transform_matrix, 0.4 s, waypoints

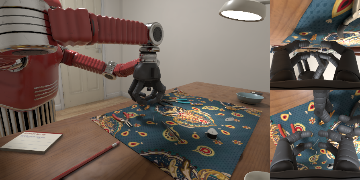R 635 -246 40, 0 0 -100, 89 46 0, 14, tips 18 -15 131, 18 15 130, -18 15 131, -18 -15 131. L 652 -187 33, -7 -79 -60, 100 -9 0, 26, tips 18 21 131, 18 -21 131, -18 -20 130, -18 21 130. Camera 594 -757 222, 0 97 -25, 100 1 2
right matrix: -0.464 0.886 -0.001 0.635 0.886 0.464 0.000 -0.246 0.001 -0.001 -1.000 0.040; gripper: 0.014; thumb: 0.018 -0.015 0.131; index: 0.018 0.015 0.130; middle: -0.018 0.015 0.131; ring: -0.018 -0.015 0.131
left matrix: 0.053 0.996 -0.069 0.652 0.602 -0.087 -0.794 -0.187 -0.797 0.000 -0.604 0.033; gripper: 0.026; thumb: 0.018 0.021 0.131; index: 0.018 -0.021 0.131; middle: -0.018 -0.020 0.130; ring: -0.018 0.021 0.130

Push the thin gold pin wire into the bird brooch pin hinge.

right matrix: -0.459 0.888 -0.001 0.634 0.888 0.459 -0.001 -0.246 -0.001 -0.001 -1.000 0.041; index: 0.018 0.016 0.130; ring: -0.018 -0.016 0.131
left matrix: 0.029 0.999 -0.040 0.650 0.604 -0.049 -0.795 -0.191 -0.796 -0.001 -0.605 0.025; gripper: 0.019; thumb: 0.018 0.017 0.129; index: 0.018 -0.015 0.128; middle: -0.018 -0.015 0.128; ring: -0.018 0.016 0.128
